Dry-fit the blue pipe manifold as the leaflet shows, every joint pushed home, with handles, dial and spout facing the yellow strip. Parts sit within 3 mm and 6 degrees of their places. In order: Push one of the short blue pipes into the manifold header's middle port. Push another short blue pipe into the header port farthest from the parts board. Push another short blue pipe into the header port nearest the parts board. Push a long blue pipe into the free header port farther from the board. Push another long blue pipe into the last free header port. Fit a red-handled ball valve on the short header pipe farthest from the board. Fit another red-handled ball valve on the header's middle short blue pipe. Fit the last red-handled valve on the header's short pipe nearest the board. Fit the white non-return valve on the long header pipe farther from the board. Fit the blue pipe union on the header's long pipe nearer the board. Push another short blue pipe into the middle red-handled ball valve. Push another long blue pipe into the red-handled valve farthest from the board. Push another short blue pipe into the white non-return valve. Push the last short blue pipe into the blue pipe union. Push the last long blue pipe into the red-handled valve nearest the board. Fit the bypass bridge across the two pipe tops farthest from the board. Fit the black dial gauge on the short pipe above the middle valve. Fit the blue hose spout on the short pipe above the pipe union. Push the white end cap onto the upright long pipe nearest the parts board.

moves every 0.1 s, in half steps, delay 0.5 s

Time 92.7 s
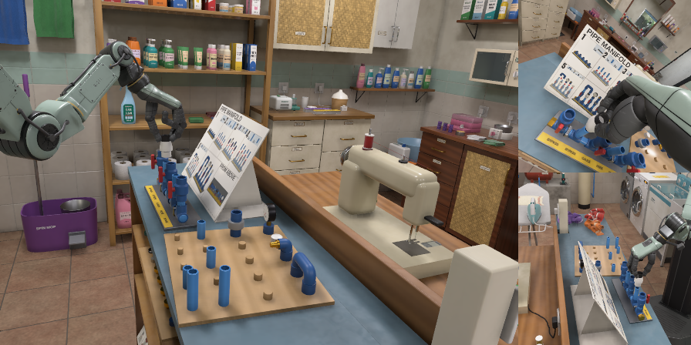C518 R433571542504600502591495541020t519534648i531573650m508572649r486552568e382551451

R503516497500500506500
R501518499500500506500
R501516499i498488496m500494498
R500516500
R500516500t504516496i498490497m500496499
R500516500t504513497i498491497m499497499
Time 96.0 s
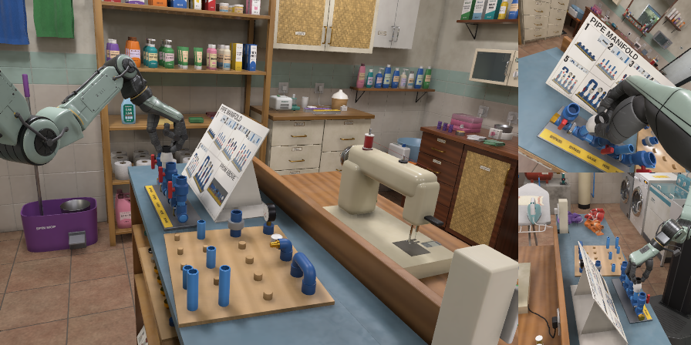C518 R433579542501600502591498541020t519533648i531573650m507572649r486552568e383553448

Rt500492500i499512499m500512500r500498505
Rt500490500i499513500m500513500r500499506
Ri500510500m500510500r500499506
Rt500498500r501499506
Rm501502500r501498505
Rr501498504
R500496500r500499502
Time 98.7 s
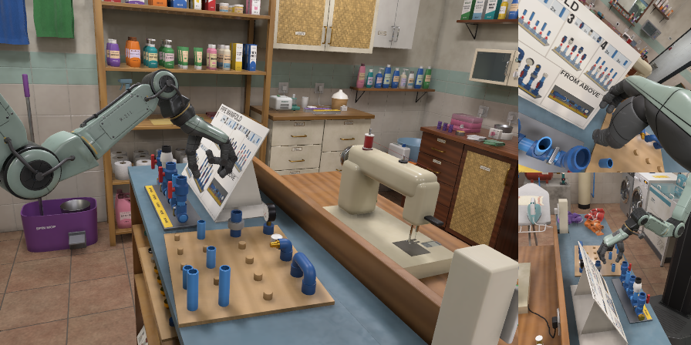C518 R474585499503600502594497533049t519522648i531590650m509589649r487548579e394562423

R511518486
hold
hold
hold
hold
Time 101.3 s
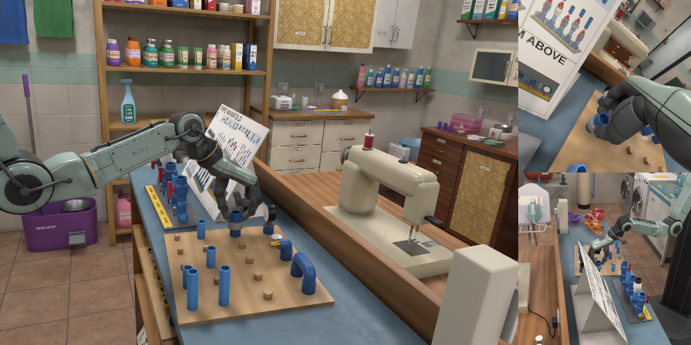C518 R491603482504600501595496529024t519531649i531573650m508574650r487548579e395564416

R500446500t501514497i499492498r500500497
R500432500r500501497
R499416501t502515496r500501497
R493406504500500500500t502517495i498491497m500492497r500501497
R478408515t502518495r500501497
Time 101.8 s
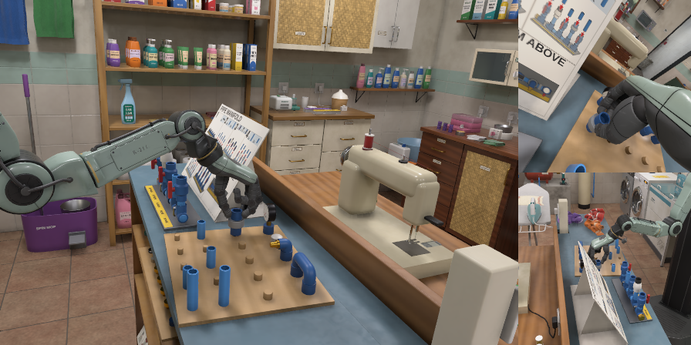C518 R491600482504600501595496529021t519534648i531573650m508575649r487549574e396564416

R461418527500498500500
R440440543499494501500r500501498
R425466553499492501500m499491497r500502499
R419484556499494501500
R418494557500494500500
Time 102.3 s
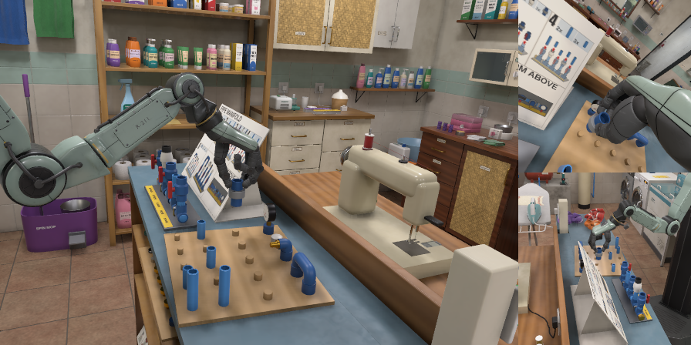C518 R490579483505600502595495529020t519535648i531572650m508575649r487550570e399562420

R417498559500492500500
R418500557500492503500
R418500557500494503500
R424506554500494500500
R443514540500494500500
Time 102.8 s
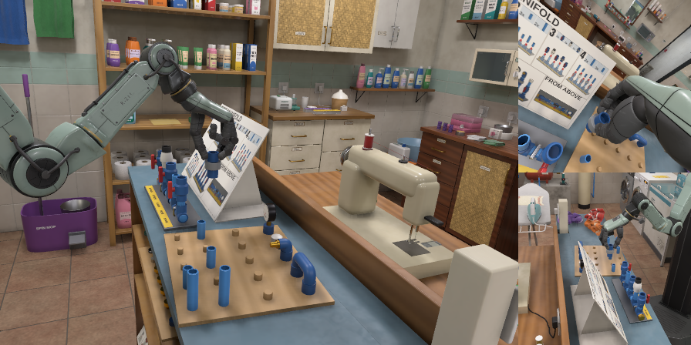C518 R469568498505600502594495535020t519535648i531572650m508574650r487552567e394561427

R464516524
R483510512
hold
hold
hold
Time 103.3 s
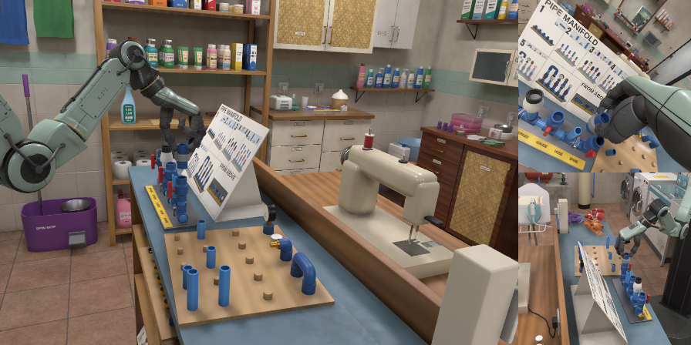C518 R448569512505600501591495540020t519535648i531572650m508574650r487552567e386561432

hold
hold
hold
R499510499501500501500
R496518499
R497518500
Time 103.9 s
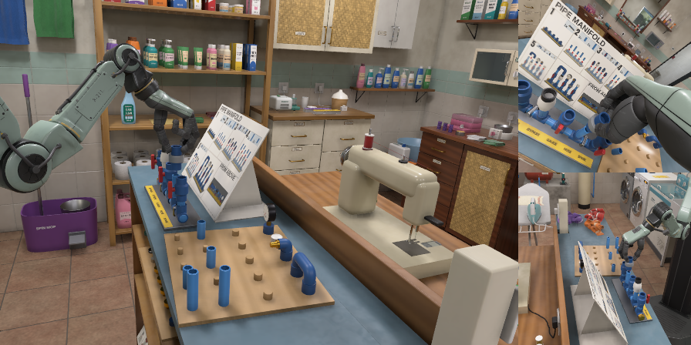C518 R446571514504600502591496541020t519535648i531572650m508574650r487552567e385561432

R500516500
R500516500
R500516500
R500516500
R500518500
R501518499
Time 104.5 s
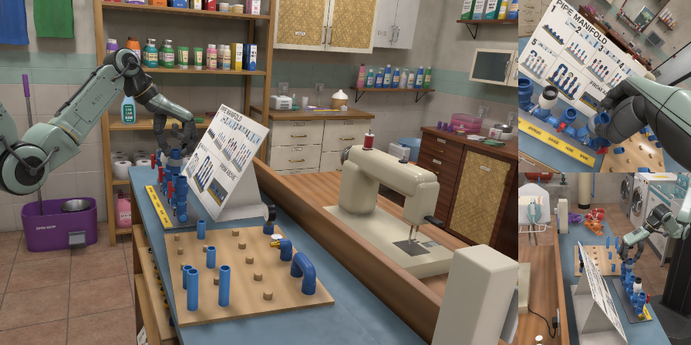C518 R446574514504600502591496541020t519535648i531572650m508574650r487552567e384562430

R501514499
R499508499
hold
R500508500500500500500
hold
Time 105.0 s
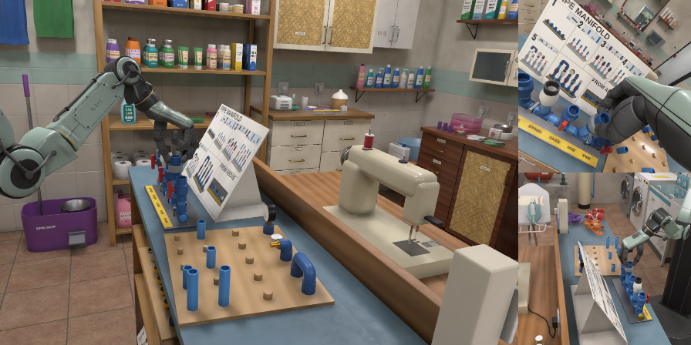C518 R446579513503600502591496541020t519535648i531572650m508574650r487552567e383563428

Rt502513497i498493498m500494498
R500504500t501504499i499498499m500498499
R500502500t500499500i500501500m500501500
R500502500
Ri500501500m500501500
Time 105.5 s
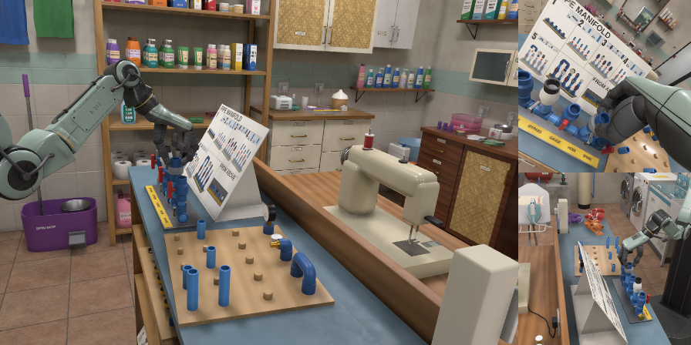C518 R446579513504600503591495541020t519535648i531572650m508574649r487552567e383563428

Rt500499500i500501500m500501500
Rt500497500i500503500m500503500
Rt500493500i500509500m500508500r500498503
Rt500491500i500513500m500510500r500497507
Rt501494500i500510500r500497508
Rt501499500r500498507
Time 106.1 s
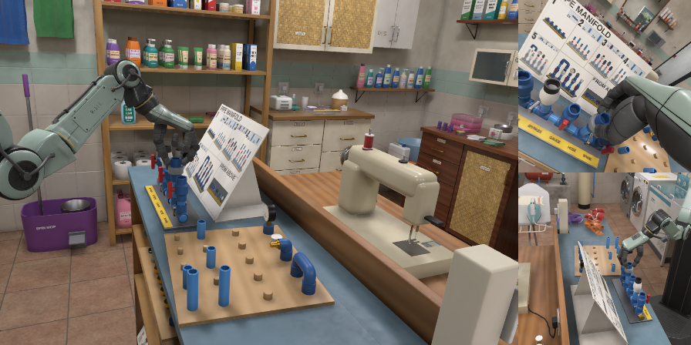C518 R446580513504600503591495541024t519532648i531574650m508576650r487552567e383563428

R500496500r500499505
R500484500
R501470499r500500502
R508468486
R516476471500502500500
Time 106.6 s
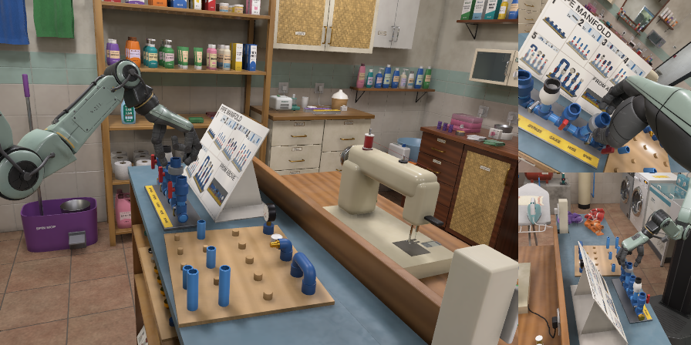C518 R446580513504600503591496541044t519524648i531587650m508587650r487549575e383563428

R531500450500504500500
R545526429500506500500
R550544421500508500500
R549550422500508500500
R547552424499508499500
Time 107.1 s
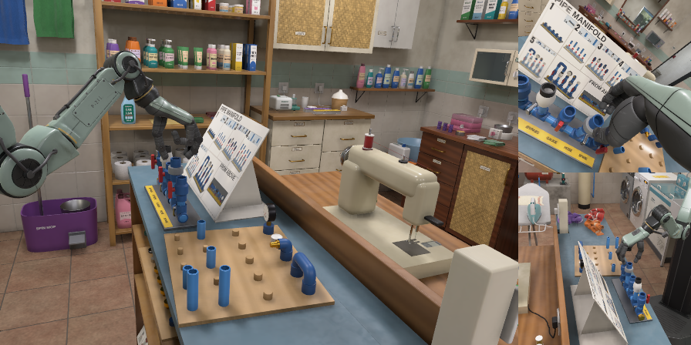C518 R447574511504600503591495540043t520525648i531587650m508587650r487548579e384563429

R546554425499506499500
R543560431499506499500
R539564438499506499500
R526558458499504499500
R512546478500502500500
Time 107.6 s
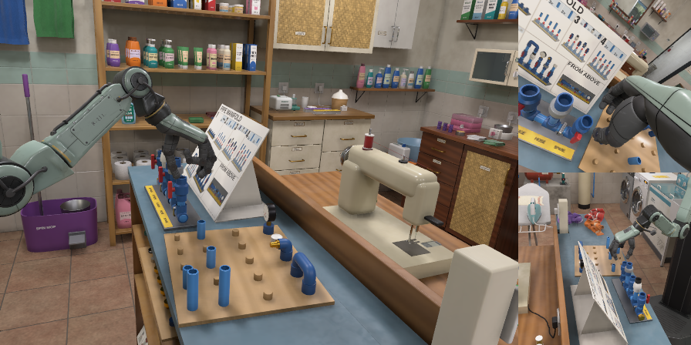C518 R459583492504600503594496535043t520525648i531587650m508587650r487548579e384567417

R504524493
hold
hold
hold
hold
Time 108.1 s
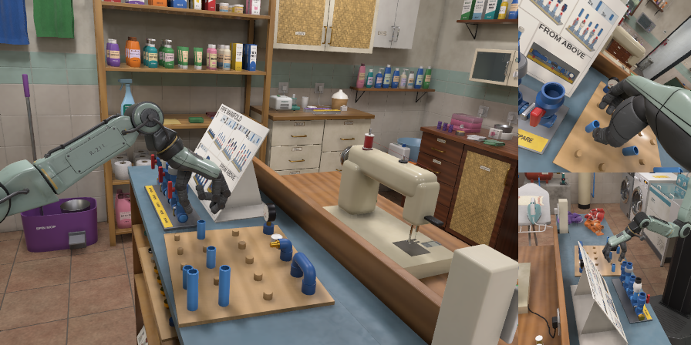C518 R469599476504600502595496530043t520525648i531587650m508587650r487548579e380569406

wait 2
R499514501499502499500t500503500i499496500m500497500
R499526501t500504500i499494500m500495500
R499532501t500504500
R500530500t500504500i500494500m501495500
R500522500i500495500m501495500
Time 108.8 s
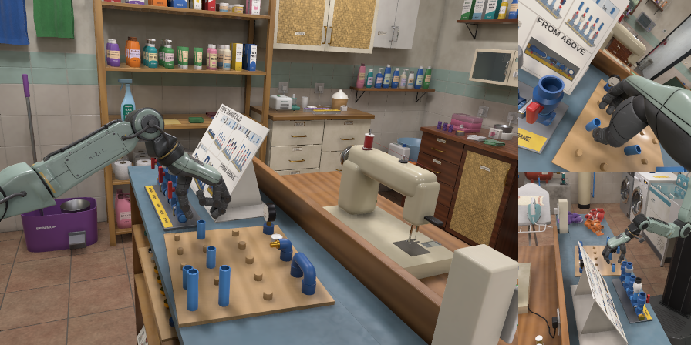C518 R470601476504600502595496530043t520525648i531587650m508587650r487548579e379570405

R500510500t499503500i500494500m500495500
R500504500t499503500i500494500m500495500
R500502500t500504500i500494500m500495500
Rt500504500i500494500m500495500
Rt500504500i500494500m500495500
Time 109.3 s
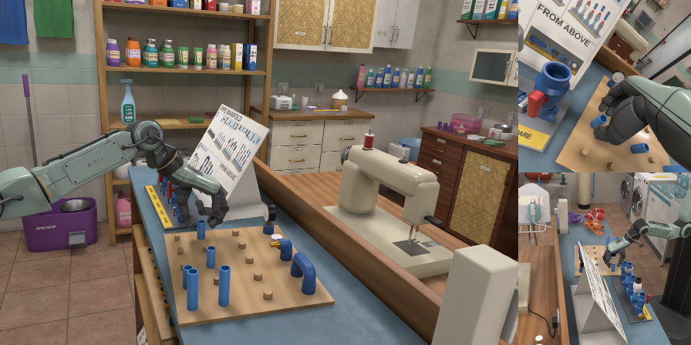C518 R469608476504600501595496529031t520530648i530580650m508581650r487548579e378570404

Rt500504500i500494500m500495500
Rt500504500i500494499m500495500
Rt500501500i500498499m500499500
Rt501509498i499496498m499497498r500500499
R500498500t502516495i498493497m499495496r500500496
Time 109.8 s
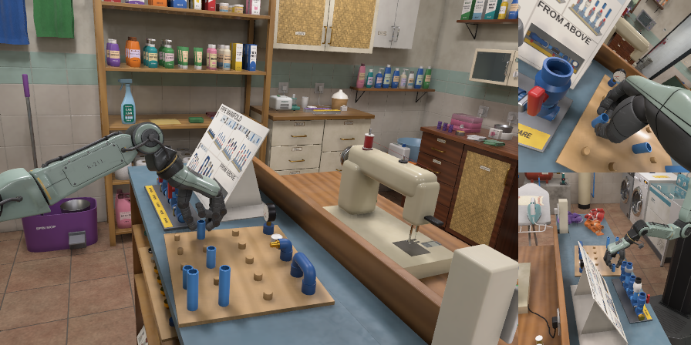C518 R469609476504600501595495529018t520535649i530571650m508573650r487548579e378570404

R500484500t502520494i498491497m499492496
R500468500r500500496
R500450500i498490497m500492497r500500497
R500432500r500500497
R499416501i498490496m500491496r500501497
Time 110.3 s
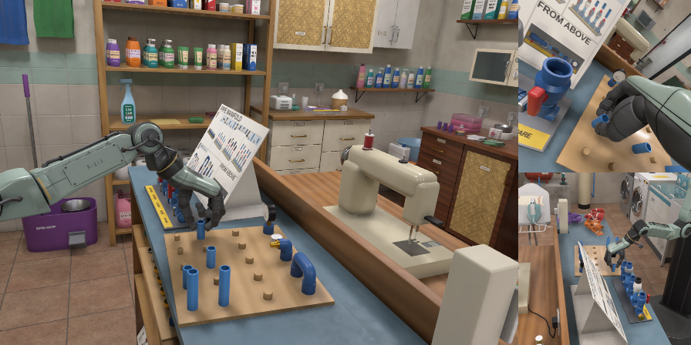C518 R469609476504600501595495529012t519537649i531567650m508569649r487548578e378570404

R499406501
R499402504r500501497
R495402509
R487410526499498501500t503518494r500501497
R477420544
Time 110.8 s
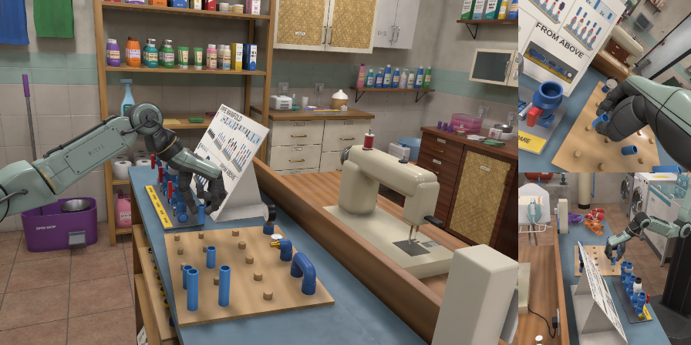C518 R469596476505600501596495529011t519538648i531567650m508569649r487548573e380570406

R464444565499496501500
R455468579500494500500r500502499
R450484585500494500500
R450492585500494500500
R451496586501494501500
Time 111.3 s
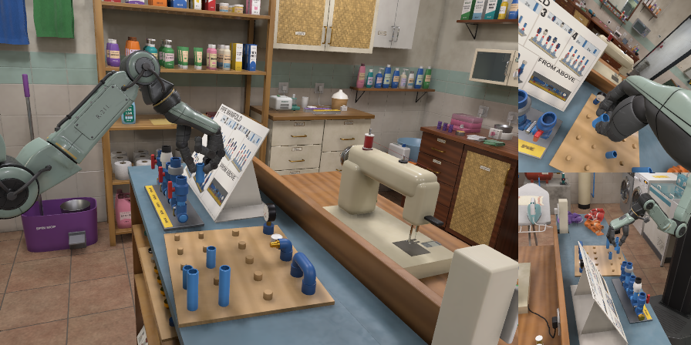C518 R466568481505600501595495530010t519538648i531566650m508569649r487550568e390565418

R451496586501494501500
R451498586500494500500
R453506585500494500500
R457522575501494501500
R463538562501494501500
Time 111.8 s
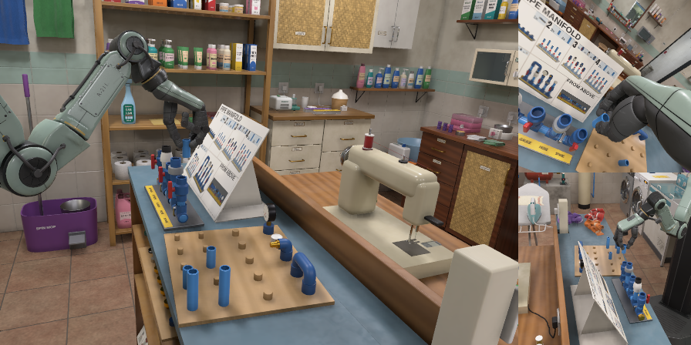C518 R453563504505600501593495535010t519538648i531566650m508569649r487552567e389561431

R478544537
R492540514
R497524503
R500508500
hold
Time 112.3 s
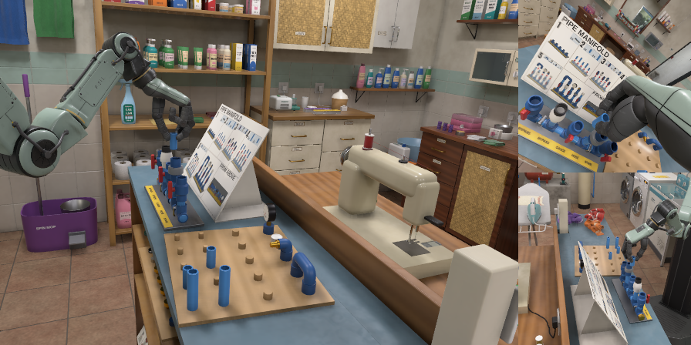C518 R441566524504600501592496540010t519538648i531566650m508569649r487552567e386557441

hold
hold
hold
hold
R499508499503500503500
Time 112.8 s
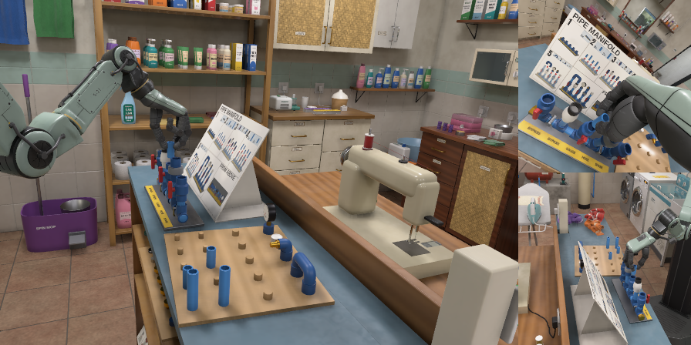C518 R439573528504600501591496541010t519538648i531566650m508569649r487552567e384557440

R499514499504500504500
R501516499503500503500
R500514500
R500516500
R500516500
R500518500
R500518500
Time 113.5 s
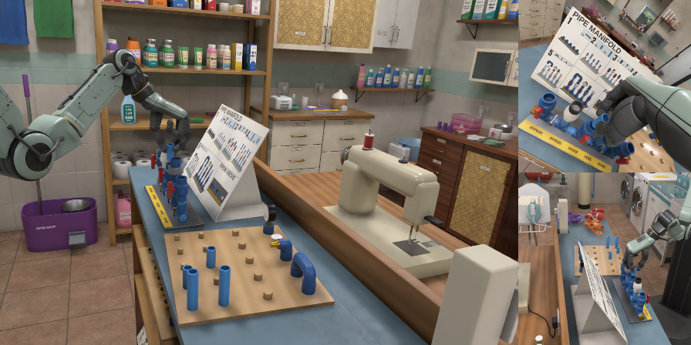C518 R439575528502600503591497541010t519538648i531566650m508569649r487552567e384558439

R500518500
R500514500
R500508500
hold
hold
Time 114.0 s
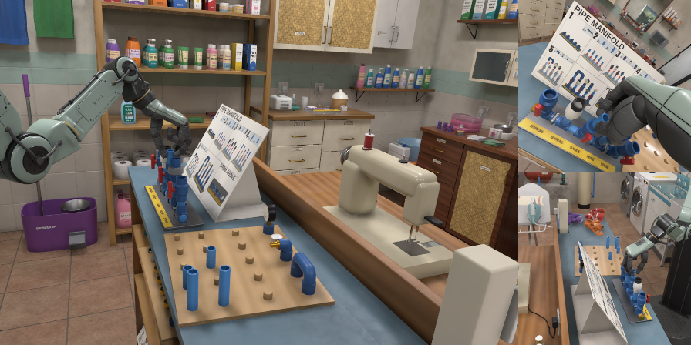C518 R439580528502600503591497541010t519538648i531566650m508569649r487552567e383559437

hold
hold
hold
hold
hold
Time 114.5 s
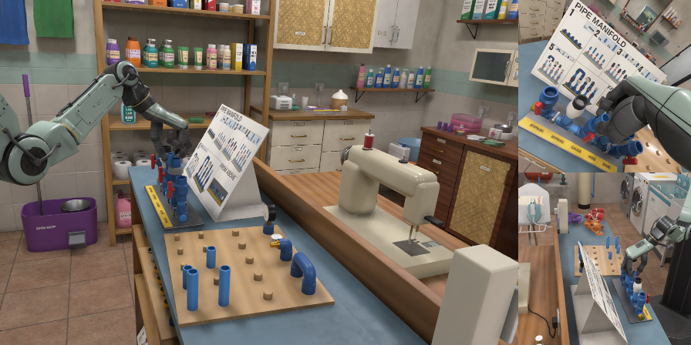C518 R439581528502600504591497541010t519538648i531566650m508569649r487552567e383560436

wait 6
R500500500t503517495m500493497
R500498500t501508498i499496499m500497499
R500498500t499500500i500501500m499500500
Rt500499500m500501500
hold
Rt500500499i500501500m500501500
Rt500499500i500502500m500502500
Rt500495500i500507500m500507500r500499502
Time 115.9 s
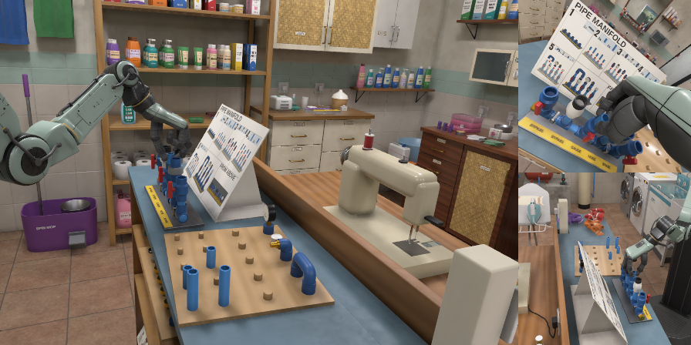C518 R439581528502600503591497541012t519537648i531567650m508570649r487552567e383560437

Rt501491500i499515499m500512499r500498506
Rt501490500i500515500m500512500r500499506
Ri500510500r500499507
Rt500498501r500499506
Rt500501500r500498505
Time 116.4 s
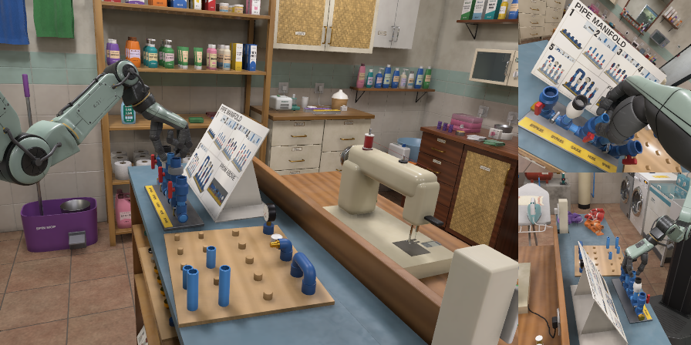C518 R439581528502600503591497541018t519535648i531571650m508573649r487552568e383560437

R500498500t500502500r500499503
R500486500
R500472500r500500501
R503462491
R505460477
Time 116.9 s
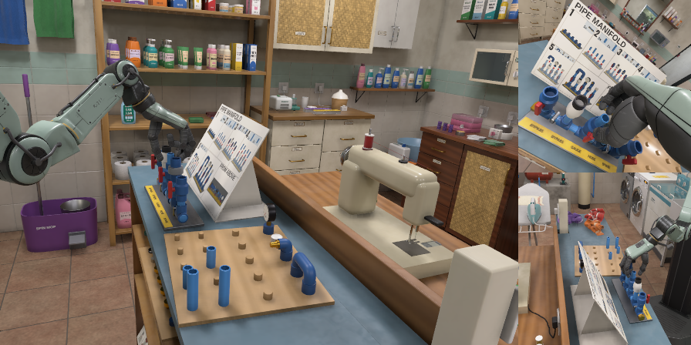C518 R439581528502600503591497541041t519525649i531585650m508585649r487549577e383560437

R514468450
R525482422499502501500
R530496404499504501500
R530504399499504499500
R528510400
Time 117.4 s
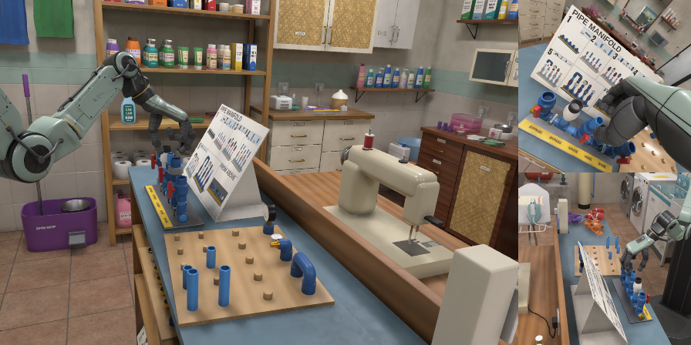C518 R440575527502600504591497541039t520527648i531585650m508585649r487549580e384559438

R529510403499502499500
R529510403
R530510402497504500500
R530510402
R529510403499504499500
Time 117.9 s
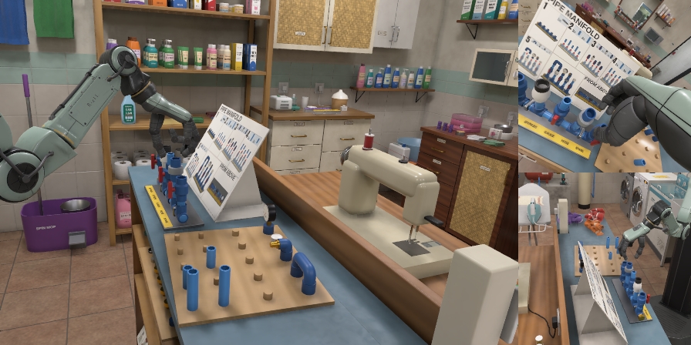C518 R447572503502600504592496539039t520527648i531585650m508585649r487549580e384564426

R530510402
R530508402499504499500
R530508402
R527510402
R527510402499504499500
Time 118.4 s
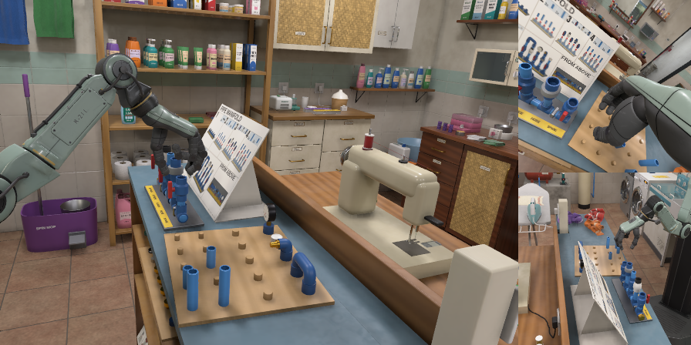C518 R455574476503600503593496537039t520527648i531585650m508585649r487549580e380569409

R529510403
R529510403497504500500
R530508402
R530512402499504499500
R529516403
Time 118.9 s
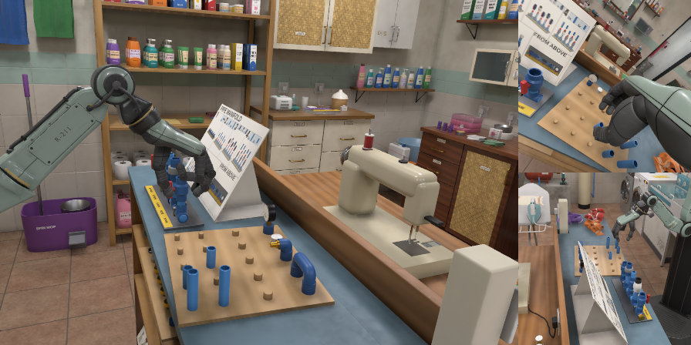C518 R464577446504600503594495534039t520527648i531585650m508585649r487549580e373571396

R526530412
R523546423497504500500
R514552450
R508548477
R503530494
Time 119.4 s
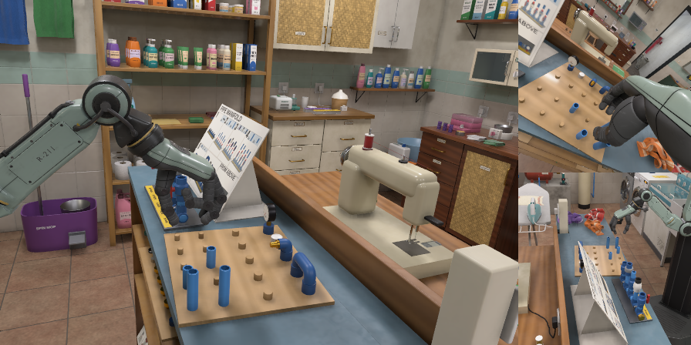C518 R472581418504600503595495531039t520527648i531585650m508585649r487549580e371571393

R500510500499500499500
hold
R500500500
hold
hold
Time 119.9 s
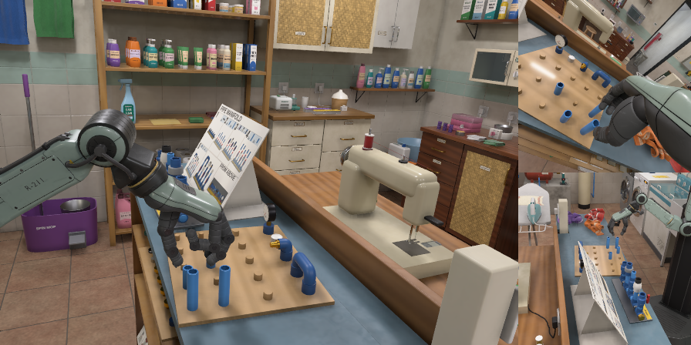C518 R476592406504600502595496530039t520527648i531585650m508585649r487549580e368572392

hold
R497512500t500502500i500498500m500498500
R496524502t500504500i500495500m500496500
R496530502t500504500m500496500
R499530501t500504500i500495500m500496500
R500524500t500503500i500495500m500496500
R500512500t500503500i500495500m500496500
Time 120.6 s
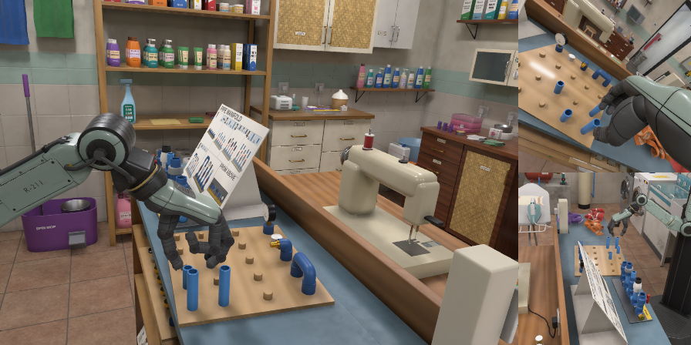C518 R476593406504600501595496530039t520527648i531585650m508585649r487549580e367572392

Rt500503500i500495500m500496500
Rt500504500i500495500m500496500
R500500500i500495500m500496500
Rt499504500i500495500m500496500
Rt499504500i500495500m500496500
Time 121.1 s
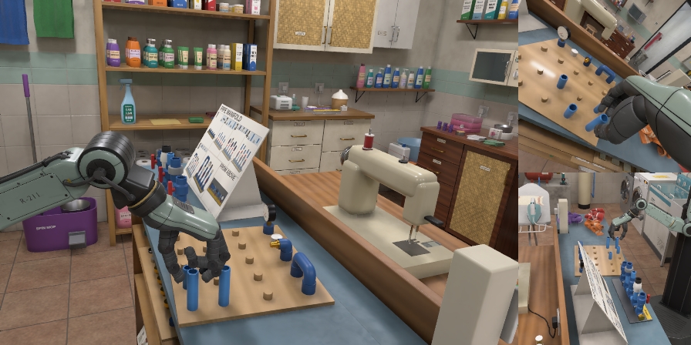C518 R475600406504600501595496530027t520533648i531578650m508579649r487549580e364572392

Rt500504500i500495500m500496500
Rt500501500i499499500m501500500
Rt501508498i499497499m500498499r500500499
R500498500t502515495i498494497m499494497r500500496
R500484500t503519494i498491496m499491496
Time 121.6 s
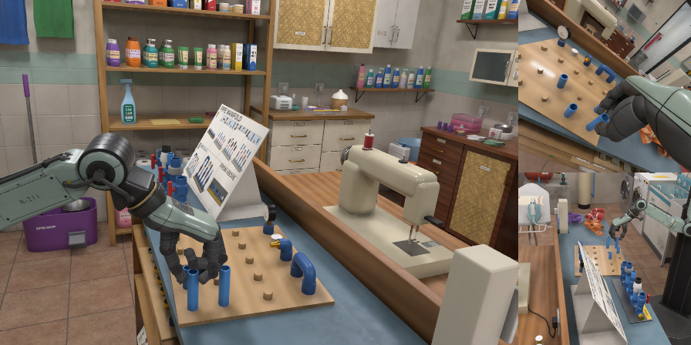C518 R475600406504600501595496530015t519537649i531570650m508573650r487549580e364572392

R499466501r500500496
R496454504i498490496m500491496r500500497
R493448513t502517495i498490497r500500497
R484442537r500500497
R471442563500498500500t502518494r500501497
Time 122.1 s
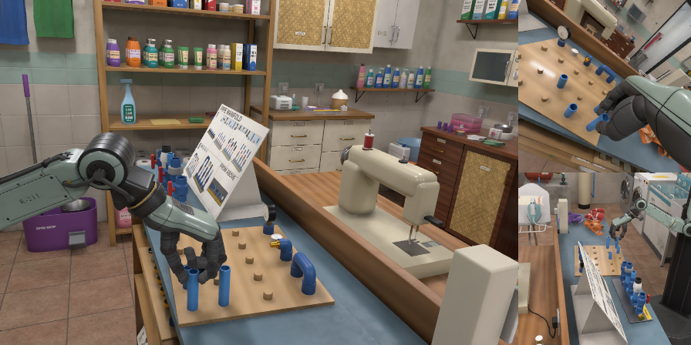C518 R475600406504600501595496530011t519540648i531569650m508572650r487549577e364572392

R460454580
R454468589500498500500r500501497
R454476595
R454480595501498501500
R456480593501496501500r500502498
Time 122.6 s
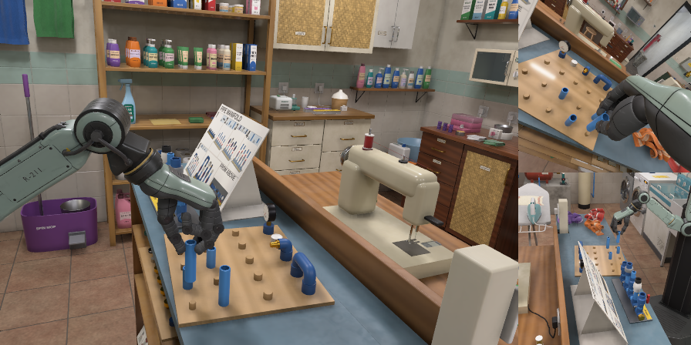C518 R471584414505600501595495530010t519540648i531568650m508571649r487549572e367572392

R456480593
R454480595501496501500
R454480595
R456480593
R456480593501496501500
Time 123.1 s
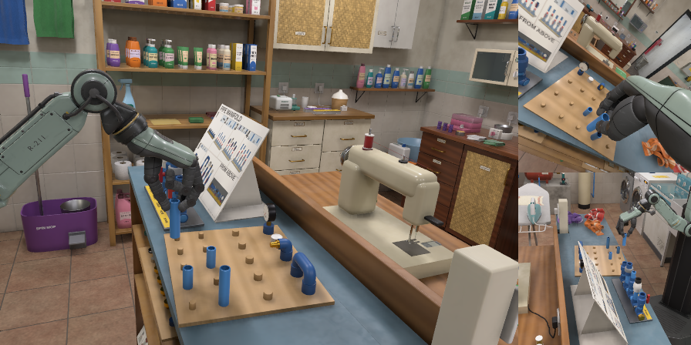C518 R459577437505600501595495531010t519540648i531568650m508571649r487550569e366572393

R454480595
R456480596
R459478596501496501500
R463478597
R467480598
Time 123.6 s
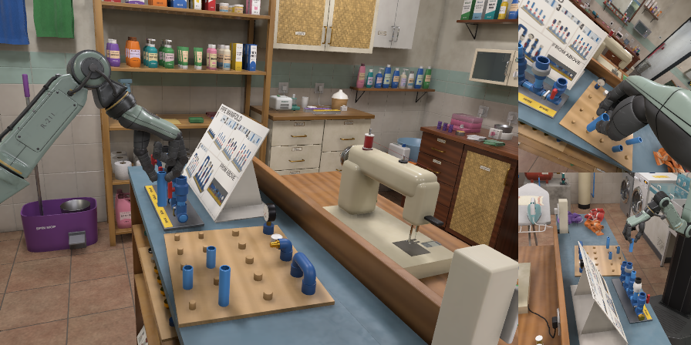C518 R446571466505600501594495534010t519540648i531568650m508571649r487552567e373571401

R470480598500498500500
R473480598500496500500
R476478601
R480478602501496501500
R484478604
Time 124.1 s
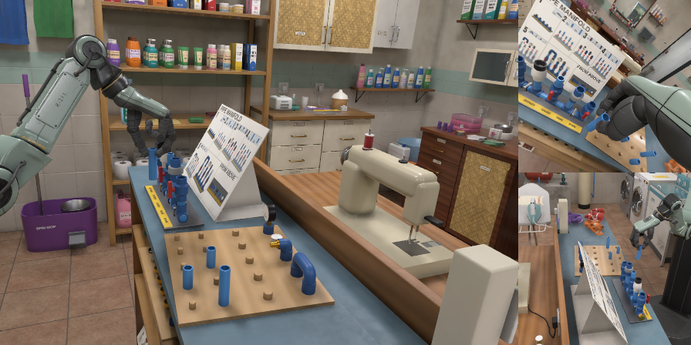C518 R434565493505600501593495536010t519540648i531568650m508571649r487552567e378567420

R490480604503498500500
R494480602503498500500
R496482603503496500500
R497486602
R497504593
